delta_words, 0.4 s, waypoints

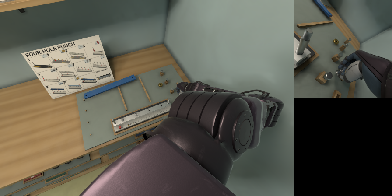R 206 701 435, 12 99 5, -38 0 92, 6, tips 13 31 103, 20 50 105, 5 49 105, -8 33 49, -18 33 44. Base. Head -48 60. Camera 761, 0 87 50, 100 0 0

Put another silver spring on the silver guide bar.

R left 27 up 80 near 22 tipnear 2 ccw 7 tipleft 1 close 6t501509497i499496498m500494498r500501499l500501499 B500500500 E501500
